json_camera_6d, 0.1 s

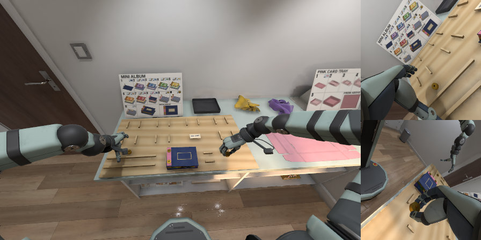R 224 157 573, -1 70 71, -100 5 -5, 17, tips 13 24 105, 20 54 106, 5 52 105, -8 36 47. L -270 135 570, -1 72 70, 7 70 -71, 81, tips 13 25 94, 18 -104 95, 4 -105 96, -11 -105 93. Base. Camera 615, 0 -71 -71
{"right": {"position": [0.224, 0.157, 0.573], "rotation": [0.069, 0.708, -0.703, -0.998, 0.045, -0.052], "gripper": 0.017, "thumb": [0.013, 0.024, 0.105], "index": [0.020, 0.054, 0.106], "middle": [0.005, 0.052, 0.105], "ring": [-0.008, 0.036, 0.047]}, "left": {"position": [-0.270, 0.135, 0.570], "rotation": [0.998, -0.042, 0.054, 0.068, 0.697, -0.713], "gripper": 0.081, "thumb": [0.013, 0.025, 0.094], "index": [0.018, -0.104, 0.095], "middle": [0.004, -0.105, 0.096], "ring": [-0.011, -0.105, 0.093]}, "base": [0.000, 0.000, 0.000]}

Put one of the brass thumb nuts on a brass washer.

{"right": {"position": [0.224, 0.157, 0.572], "rotation": [0.069, 0.708, -0.702, -0.998, 0.045, -0.052], "gripper": 0.002, "thumb": [0.014, 0.033, 0.103], "index": [0.019, 0.047, 0.104], "middle": [0.005, 0.050, 0.104], "ring": [-0.009, 0.036, 0.047]}, "left": {"position": [-0.271, 0.135, 0.569], "rotation": [0.998, -0.042, 0.053, 0.068, 0.698, -0.713], "gripper": 0.081, "thumb": [0.013, 0.026, 0.094], "index": [0.018, -0.103, 0.095], "middle": [0.004, -0.105, 0.096], "ring": [-0.011, -0.104, 0.093]}, "base": [-0.006, 0.009, 0.063]}
